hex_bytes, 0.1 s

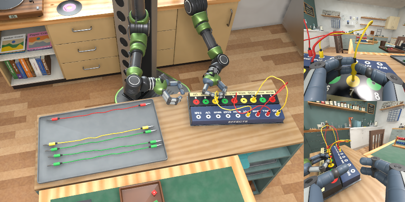R 138 1103 826, 88 17 -44, -43 -7 -90, 23, tips 0 -20 129, 12 20 131, -12 20 131. L 316 1182 880, 12 1 -99, -99 2 -12, 3, tips 0 9 126, 12 -10 130, -12 -12 131. Base. Camera 1269, 0 81 59, 100 0 0

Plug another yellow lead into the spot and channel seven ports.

800800800800800800D1A8008008008008008008008008007CB8017F1800800800FFF800800800800800800800800800800800800
